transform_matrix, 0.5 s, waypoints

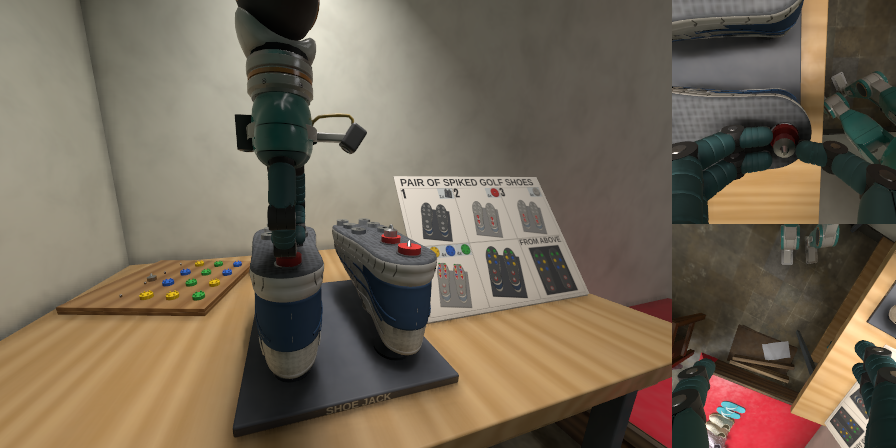R 412 -152 347, 0 0 -100, 1 100 0, 126, tips 0 -75 146, 12 74 147, -12 74 147. L 295 267 183, 0 0 -100, -57 -82 0, 19, tips 0 19 129, 12 -17 131, -12 -17 130. Base. Head 46 11. Camera 171 67 257, 68 70 -19, 72 -70 0
right matrix: -1.000 0.006 -0.001 0.412 0.006 1.000 0.002 -0.152 0.001 0.002 -1.000 0.347; gripper: 0.126; thumb: 0.000 -0.075 0.146; index: 0.012 0.074 0.147; middle: -0.012 0.074 0.147
left matrix: 0.818 -0.575 -0.002 0.295 -0.575 -0.818 -0.003 0.267 0.000 0.004 -1.000 0.183; gripper: 0.019; thumb: 0.000 0.019 0.129; index: 0.012 -0.017 0.131; middle: -0.012 -0.017 0.130
base: 0.000 0.000 0.000
head: 0.798 0.193

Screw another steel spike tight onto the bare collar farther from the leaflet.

right matrix: -1.000 0.006 -0.001 0.412 0.006 1.000 0.002 -0.151 0.001 0.002 -1.000 0.347
left matrix: 0.955 -0.297 -0.003 0.295 -0.297 -0.955 -0.002 0.267 -0.002 0.002 -1.000 0.181; thumb: 0.000 0.018 0.130; index: 0.012 -0.018 0.131
